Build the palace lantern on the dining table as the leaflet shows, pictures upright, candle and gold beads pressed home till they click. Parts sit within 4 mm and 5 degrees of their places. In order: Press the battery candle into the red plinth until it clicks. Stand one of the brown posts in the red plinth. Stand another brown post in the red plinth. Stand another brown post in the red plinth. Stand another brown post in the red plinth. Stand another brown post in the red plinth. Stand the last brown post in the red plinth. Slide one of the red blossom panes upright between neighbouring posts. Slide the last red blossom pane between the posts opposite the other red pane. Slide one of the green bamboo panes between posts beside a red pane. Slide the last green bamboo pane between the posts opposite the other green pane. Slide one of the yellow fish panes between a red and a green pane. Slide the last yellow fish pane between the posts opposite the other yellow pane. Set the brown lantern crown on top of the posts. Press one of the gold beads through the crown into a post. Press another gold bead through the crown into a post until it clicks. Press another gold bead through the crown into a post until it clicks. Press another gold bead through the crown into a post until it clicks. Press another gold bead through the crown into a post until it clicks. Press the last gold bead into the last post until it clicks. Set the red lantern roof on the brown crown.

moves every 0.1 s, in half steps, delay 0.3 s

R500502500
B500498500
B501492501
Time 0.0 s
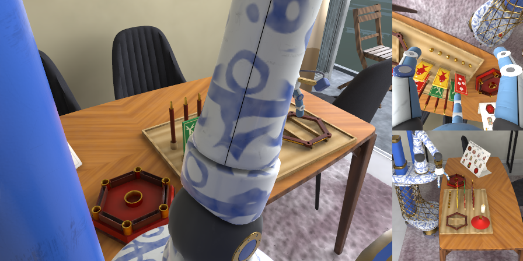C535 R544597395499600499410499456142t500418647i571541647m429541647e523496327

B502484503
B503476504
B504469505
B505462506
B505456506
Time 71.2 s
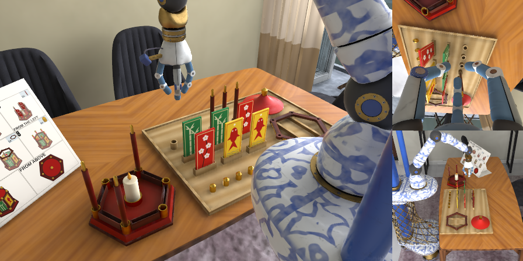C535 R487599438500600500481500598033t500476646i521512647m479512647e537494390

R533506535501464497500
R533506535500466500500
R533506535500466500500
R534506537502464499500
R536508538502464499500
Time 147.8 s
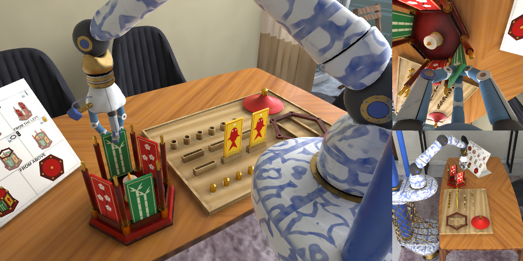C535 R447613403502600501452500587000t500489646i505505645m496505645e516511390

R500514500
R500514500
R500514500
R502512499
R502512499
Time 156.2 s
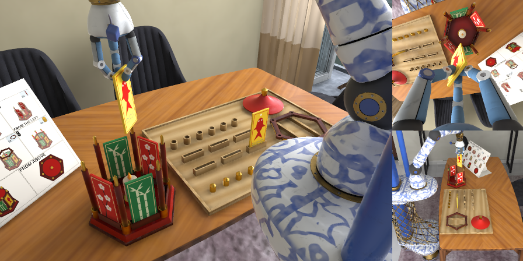C535 R456567397503600500402503519000t500489645i505504644m495504645e536492387

R450532466501486502500
R468554480501490502500
R482572489500494500500
R492590494
R497600499
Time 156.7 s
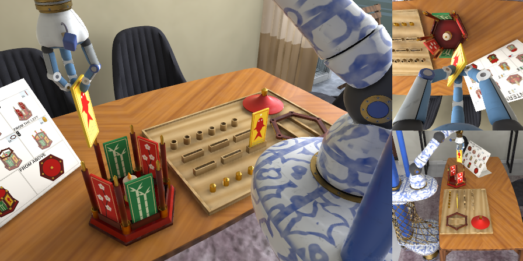C535 R437572385502600500400502500000t500489645i505504644m495504645e518505384

R501604502e492524520
R501600502
R500588500
R502574499
R503554501501500502500
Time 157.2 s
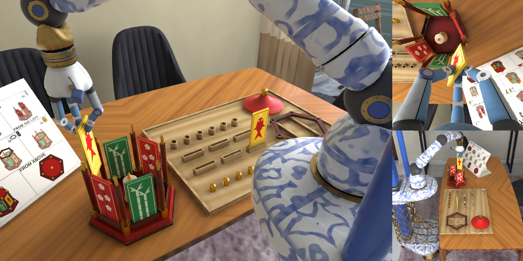C535 R436598385503600500400503499000t500489645i505504644m495504645e513513388

R500536500
R500518500
R500506500
hold
hold
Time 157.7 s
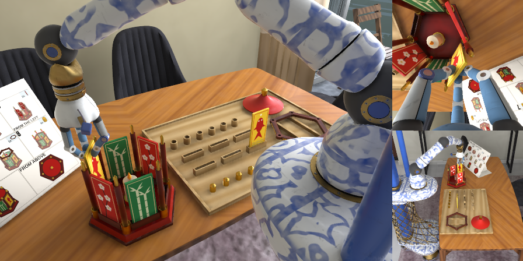C535 R436611385502600500400502499000t500489645i505504644m495504645e510518389

hold
R499502503
R498506505499498503500
R498510505498498505500
R499512503
R500512500
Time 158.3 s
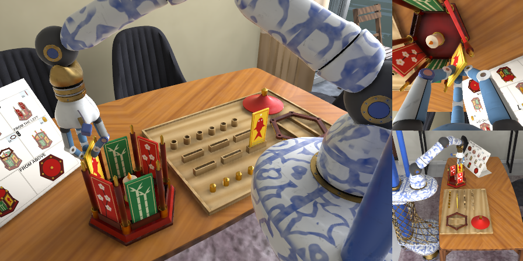C535 R436611385501600499400501498000t500489645i505504644m495504645e510518389

R500512500
R500514500
R500514500
R500514500
R500512500
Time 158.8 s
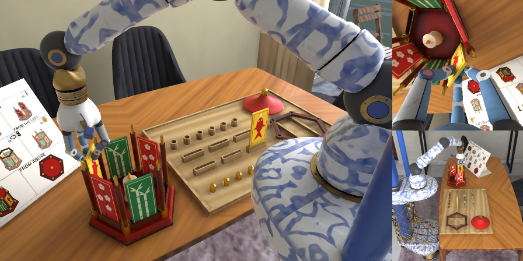C535 R436613385500600499400500498000t500489645i505504644m495504645e510518390

R500512500
R500512500
R502514499
R502514499
hold
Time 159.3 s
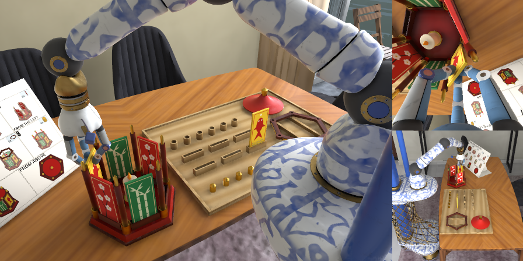C535 R436617385500600499400500498000t500489645i505504644m495504645e509520390

hold
Rt500516491i481488486m520488485
R500502500t500502499i498499499m502499499
Rt500499500i501500500m499500500
R500502500t500499500i501500500m499500500
R500500500t500499499i501500499m499500499
R500492500t500498499i502501499m498501499
R500470500t500492500i508504500m491505500
R503448501t500491501i509504502m490505501
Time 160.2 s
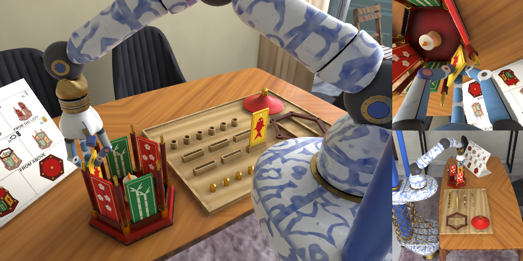C535 R436618385500600499400500498006t500486646i507506645m493505646e509520390

R510432505500502500500t500495501i508504502
R520430510500504500500t500500501i505502501m495502501
R541442522500508500500
R562462533499514498500e556448516
R579482545499520498500e566448519
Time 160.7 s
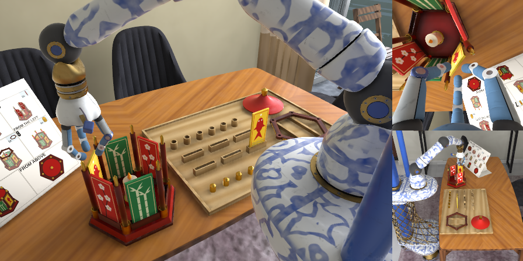C535 R437606386499600499400499499025t500477646i516510646m483510646e514512390

R589500550499522498500e569450516
R596508551499524498500e569452510
R596510551501526497500e567456504
R596512551499528498500
R596512551499528498500
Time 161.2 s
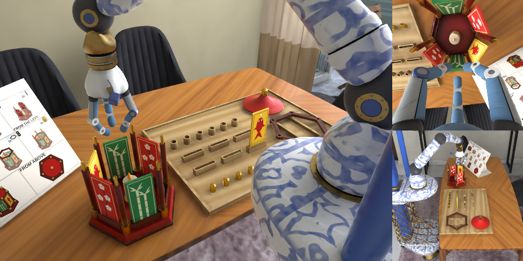C535 R456598396499600499401499514026t500479647i518511646m482511647e532499394

R597512553499528498500
R594512552499528498500
R594512550499528498500
R594510552501530497500
R596510551501528497500
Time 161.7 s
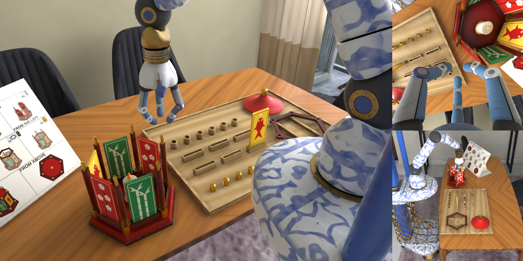C535 R480601409499600499407499537026t500479647i518511646m482511647e545491393

R596512551499528498500
R594514552499528498500
R594514552501528497500
R594516550502526499500
R594516550500526500500
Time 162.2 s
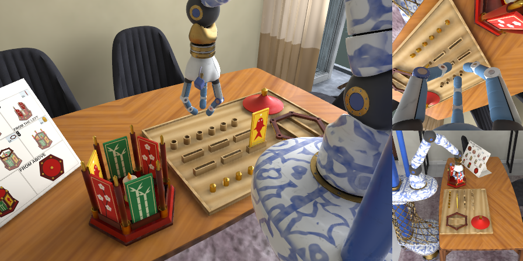C535 R506603422499600499420500560026t500479647i518511646m482511647e558486391

R594518552499526498500e539500510
R591520549501522497500
R580522542502518499500
R564524533502514499500
R545526525501510497500
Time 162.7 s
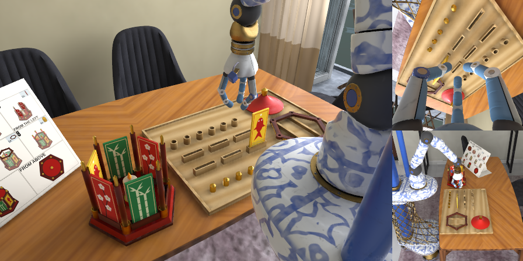C535 R534607437499600499439500580026t500479647i518511646m482511647e569486394

R524524515501506497500
R510514505
R503506501500500500500
hold
hold
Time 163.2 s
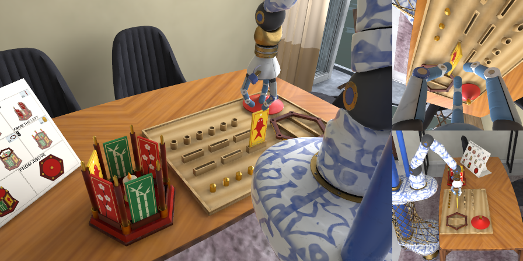C535 R547613444500600500447500585026t500479647i518511646m482511647e572488398

hold
hold
R500520500
R501538497
R501540497
R500532500
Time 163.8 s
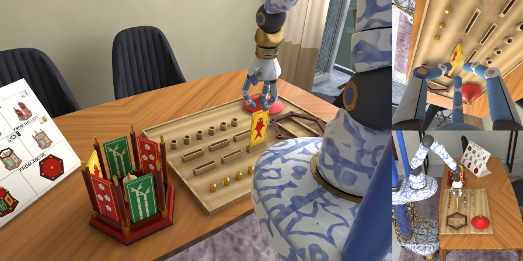C535 R547614444500600500447500585026t500479647i518511646m482511647e572489400

R500520500
hold
hold
hold
Rt500503500i499499500m502498500
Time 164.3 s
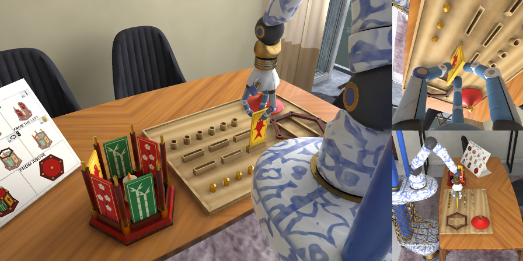C535 R547621444500600500447500585026t500479647i518511646m482511647e571492404

R500504500t500505500i497498500m504497500
R501506497t500505500
Rt500505500i497498500m504498500
Rt500505500i497498500m504498500
R500500500t500505500i496498500m504498500
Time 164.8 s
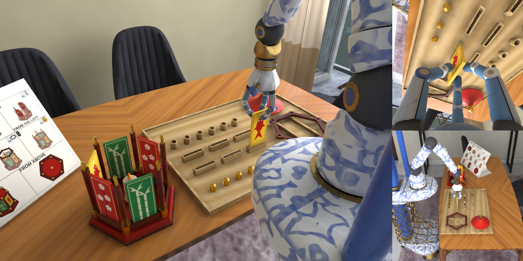C535 R547622443500600500447500585019t500483647i516509646m485509647e571492404

Rt500505500i496498500m505497500
R500500500t500500499i496498500m503498499
R500500500t500500499i496497500m500500499
R500498500i495497500
R500490500i495497500m499500500
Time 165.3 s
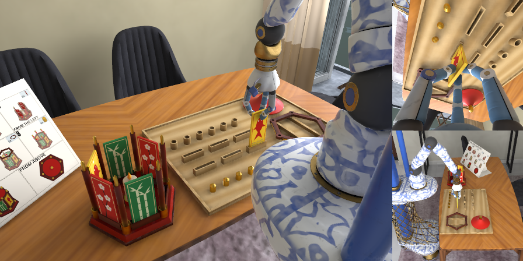C535 R547621443500600500447500585011t500488648i512508647m489507647e571492404

R500482500t500506497i493495496m507496497
R500470500t500518490i480487484m521487486
R499460498t500528482i471481472m531482474
R488450489500496500500t500530479i470480469m529481472
R476442479500492500500m530481471
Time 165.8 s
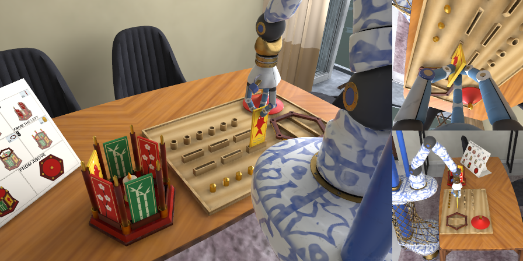C535 R547617443500600500448500585003t500488646i505505646m493505645e572490401

R458440464500484500500i469480469
R443442452499478498500t500528480
R432450445497474499500
R428456440498472501500
R428458438498470501500
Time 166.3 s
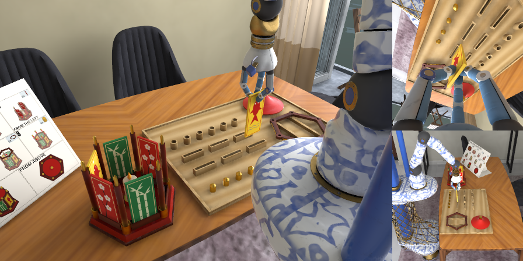C535 R540603438500600501440499580001t500489645i505505645m495505644e571484390

R428458438497468499500
R426460439497466499500
R426460439498466501500
R426458439498464501500
R426460439497464499500
